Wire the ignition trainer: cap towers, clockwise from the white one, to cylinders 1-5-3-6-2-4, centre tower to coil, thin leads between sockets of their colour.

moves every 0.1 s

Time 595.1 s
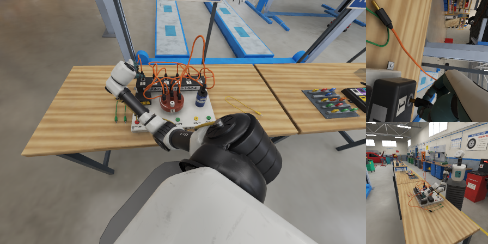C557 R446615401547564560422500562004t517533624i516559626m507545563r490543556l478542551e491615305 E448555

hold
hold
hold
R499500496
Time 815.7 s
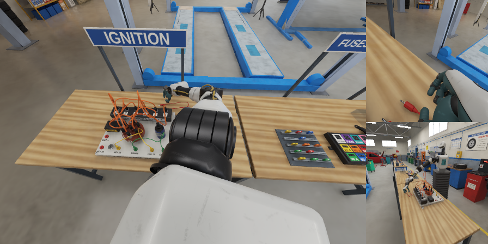C555 R464672423460590484459498591014t517527607i517567608m506544574r490540566l478539560e527594344 E427555

R492504494
hold
hold
hold
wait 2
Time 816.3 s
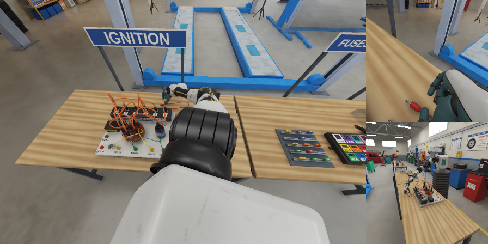C555 R461674421457588481460500592014t517527607i517567608m506544574r490540566l478539560e525596343 E427555

R501496497
hold
hold
hold
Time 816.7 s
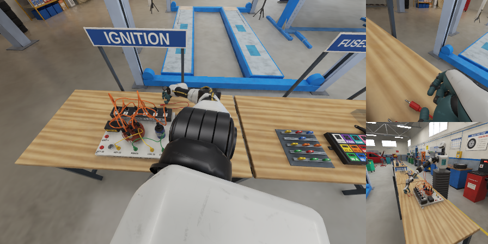C555 R461674421457588481460500592014t517527607i517567608m506544574r490540566l478539560e526595344 E427555

R496504497
R493512496
R492515495
R492515494500499500500
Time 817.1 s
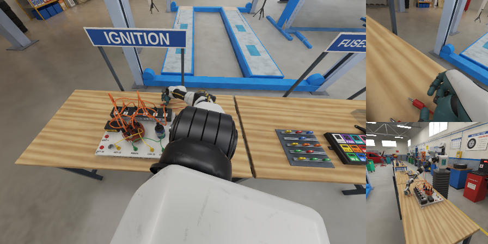C555 R459680420457588481460500592014t517527607i517567608m506544574r490540566l478539560e521599342 E427555

R493512495
R495509495
R496505496
R497503496
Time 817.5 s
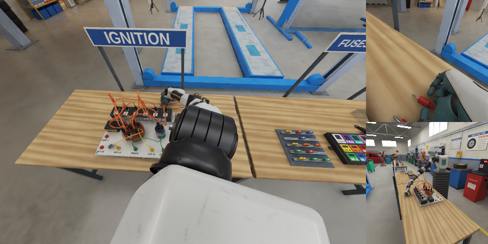C555 R457684419457588481459500591014t517527607i517567608m506544574r490540566l478539560e514602341 E427555

hold
hold
hold
R500498498t500505500i501495500
R499499498
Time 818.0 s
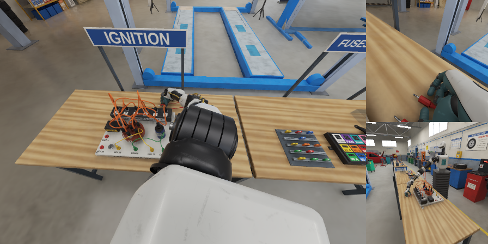C555 R457685420457588481459500591013t518527607i518567608m506544574r490540566l478539560e512602341 E427555

Ri501495500
Ri500495500
Ri500495500
Rt499498500i500495500
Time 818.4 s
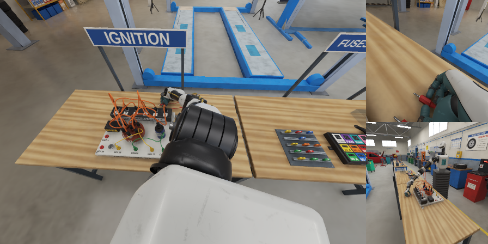C555 R456685420457588481459500591006t518532606i518560608m506544574r490540566l478539560e511602341 E427555

Rt499496500i500495500
Ri500495500
Ri501495500
Ri501495500
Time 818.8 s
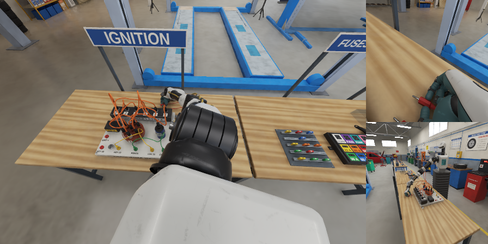C555 R456685420457588481459500591006t517529606i519556608m506544574r490540566l478539560e511602341 E427555

Rt500502500i500498499
Rt501507498i501495496m500500497r500500498l501501498
Rt501512496i502492494r500500497
Rt501511495i502490493m500500497l501500497
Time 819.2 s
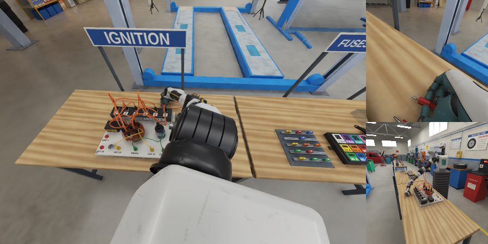C555 R456685420457588481459500591003t518531606i519555608m506544573r490540565l479539559e511602341 E427555

R500498497t501511495i502486492m500500497r500500497l501500497
Rm500500497r500500497
Rm500500497l500500498
Ri503486492m500500497r500500497l500500498
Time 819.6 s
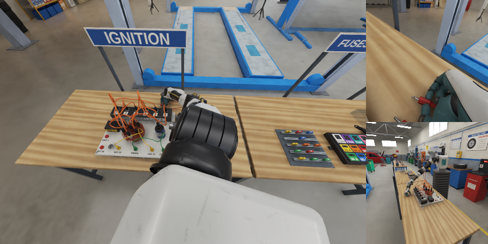C555 R456685420457588481459500591001t518533606i519555608m506544568r490540561l479539555e511602341 E427555

hold
Rm500500497r500501497l500501498
R501496498t501511494i503485491m500500497l500501498
R502491500500500499500r500501498
R501484503500499499500t501510494m500501498r500501498l500501498
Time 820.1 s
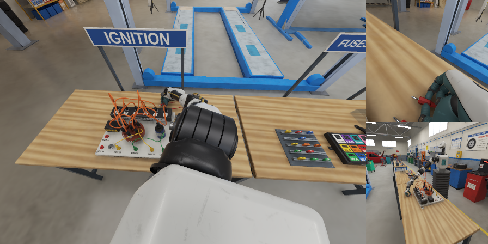C555 R457684420457588481459500591001t518533607i519555609m506544564r490541558l478540552e513601341 E427555

R497477505501498499500t500506496i502489493m500501498
R493471507501496499500t500503498i501491495r500501499l500501499
R489464510501494498500r499501499
R485458512501492497500r499502499
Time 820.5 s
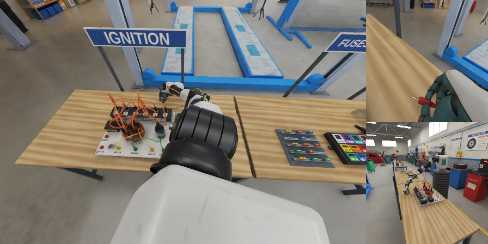C555 R454673424460589479454500589002t518533607i518555609m506545563r490542556l478542551e514597344 E427555

R484455512501490497500t500504497
R483452511502489497500
R482450508502488497500
R481451504503486497500
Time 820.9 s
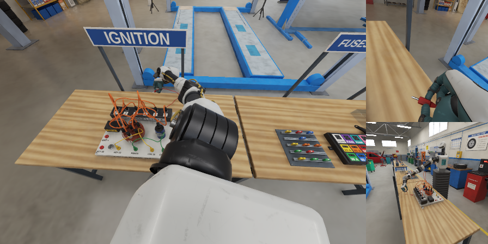C555 R447655429468592476440500580002t518533607i518555609m506545563r490543556l478542551e507589349 E427555

R480452500503485498500
R478453497504485497500
R475453494505485496500
R473455492507485496500
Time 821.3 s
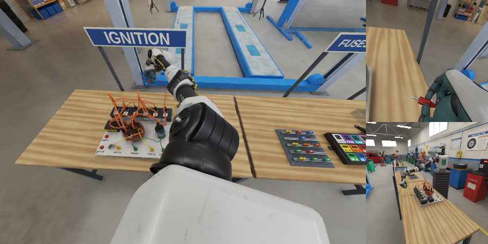C555 R438635430478594475424499565002t518533607i518555609m506545563r490543556l478542551e496581352 E427555

R472456493509486496500
R472456493510488496500
R472455493510489495500
R474456494511490495500
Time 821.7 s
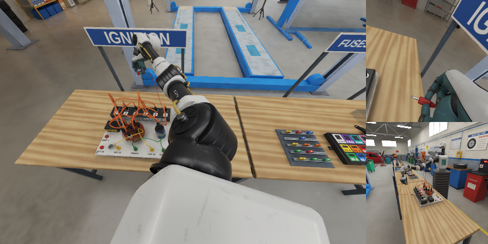C555 R426617429488598485413497549002t518533607i518555609m506545563r490543556l478542551e486575352 E427555

R474455494511492497500
R475455495512493497500
R478455495511494497500
R481456495510494498500
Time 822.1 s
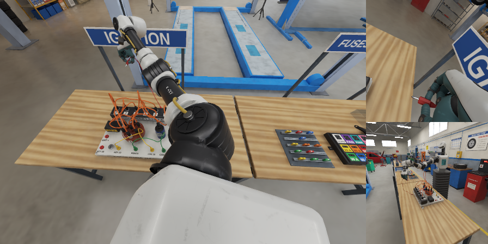C555 R417601429493600499408494539002t518533607i518555609m506545563r490543556l478542551e476569350 E427555

R484460495509495499500
R488467495507496499500
R492473495505497500500
R495481496503497500500
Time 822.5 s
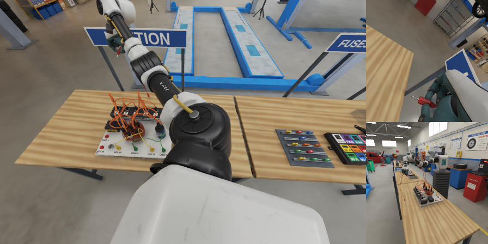C555 R410585428494599511405491531002t518533607i518555609m506545563r490543556l478542551e469562348 E427555

R499490497
hold
hold
hold
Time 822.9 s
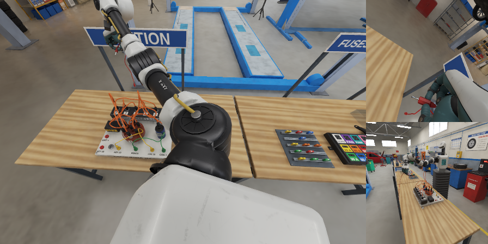C555 R409583428494599512405491530002t518533607i518555609m506545563r490543556l478542551e468559348 E427555

hold
hold
R502499496
hold
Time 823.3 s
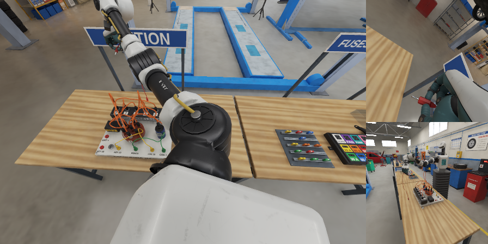C555 R409583428494599512405491530002t518533607i518555609m506545563r490543556l478542551e468560348 E427555

hold
hold
hold
R502498497
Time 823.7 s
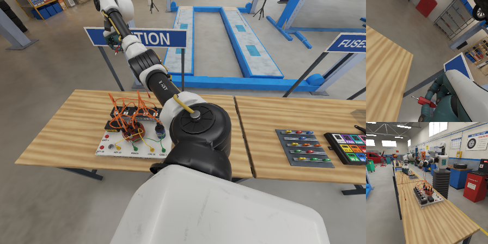C555 R409583428494599512405491530002t518533607i518555609m506545563r490543556l478542551e468560348 E427555

hold
hold
hold
hold
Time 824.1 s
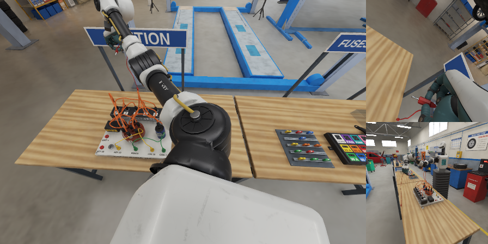C555 R409583428494599512405491530002t518533607i518555609m506545563r490543556l478542551e469561348 E427555

Rt500503498i502490494
hold
hold
hold
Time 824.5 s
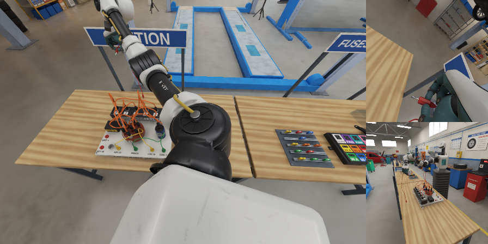C555 R409583428494599512405491530002t518533607i518555609m506545563r490543556l478542551e469561348 E427555

hold
hold
hold
hold
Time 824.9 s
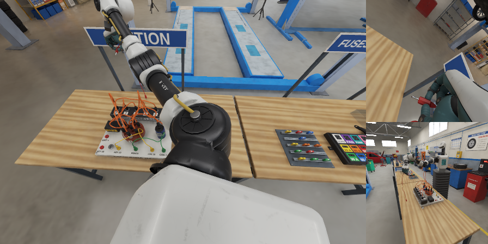C555 R409583428494599512405491530002t518533607i518555609m506545563r490543556l478542551e469561348 E427555

hold
hold
hold
B503501500
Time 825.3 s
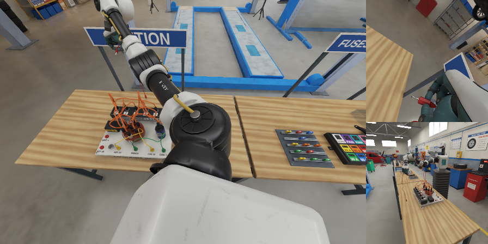C555 R409583428494599512405491530002t518533607i518555609m506545563r490543556l478542551e469561348 E427555

B508503501
B514506501
B519508501
B525510502
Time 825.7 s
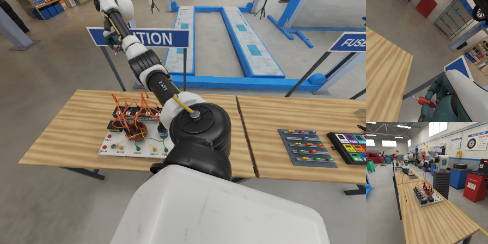C555 R409583427494599512405491530002t518533607i518555609m506545563r490543556l478542551e467561348 E427555

B529511502
B533513502
B536515502
B539516503
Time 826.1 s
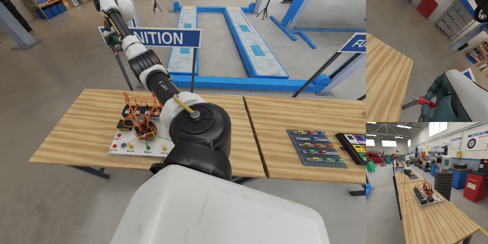C555 R409583427494599512405491530002t518533607i518555609m506545563r490543556l478542551e466561348 E427555

B542517503
B544518503
B547519503
B548519504
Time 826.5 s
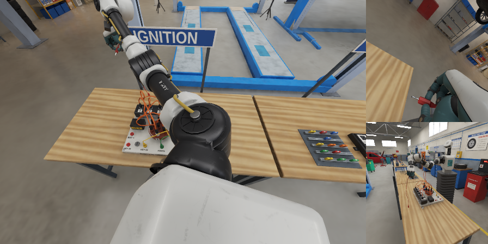C555 R409583427494599512405491530002t518533607i518555609m506545563r490543556l478542551e465561348 E427555

B549520504
B548520503
B547519503
B546518503
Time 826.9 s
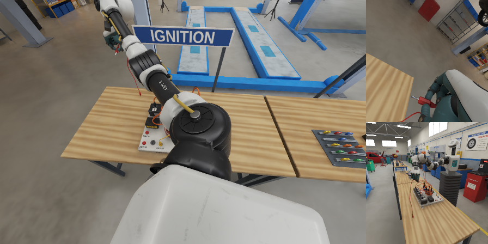C555 R409583428494599512405491530002t518533607i518555609m506545563r490543556l478542551e469561348 E427555

B544518503
B543518503
B540516503
B537514503
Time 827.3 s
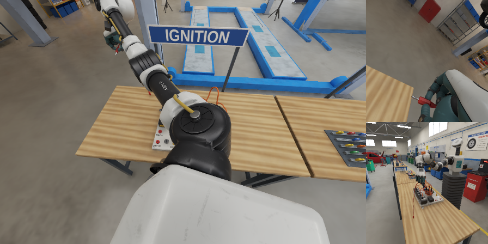C555 R409583428494599512405491530002t518533607i518555609m506545563r490543556l478542551e469561348 E427555

B532513502
B529512502
B524510502
B519507502
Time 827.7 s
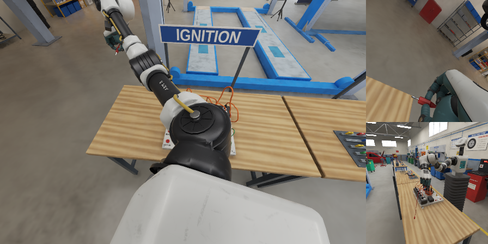C555 R410583428494599512405491530002t518533607i518555609m506545563r490543556l478542551e470561348 E427555

B514505501
B508503500
B503502500
hold
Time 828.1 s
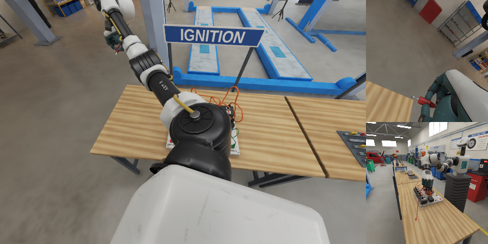C555 R410583428494599512405491530002t518533607i518555609m506545563r490543556l478542551e470561348 E427555

hold
hold
hold
hold
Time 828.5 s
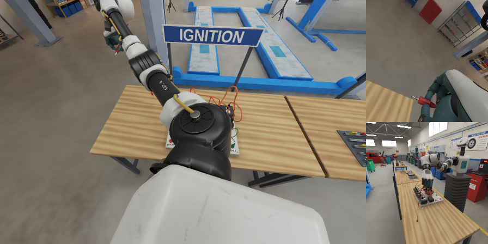C555 R409583428494599512405491530002t518533607i518555609m506545563r490543556l478542551e468561348 E427555

hold
hold
hold
hold
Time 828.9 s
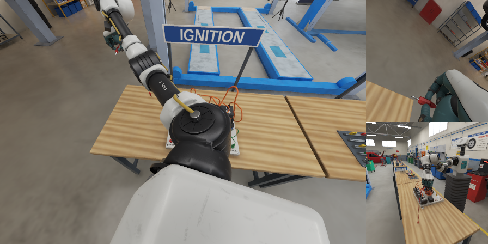C555 R409583428494599512405491530002t518533607i518555609m506545563r490543556l478542551e469561348 E427555

hold
R501498497
hold
hold
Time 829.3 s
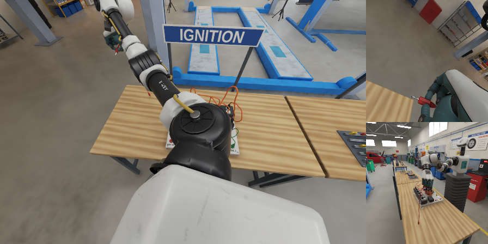C555 R409583428494599512405491530002t518533607i518555609m506545563r490543556l478542551e468561348 E427555

hold
hold
hold
hold
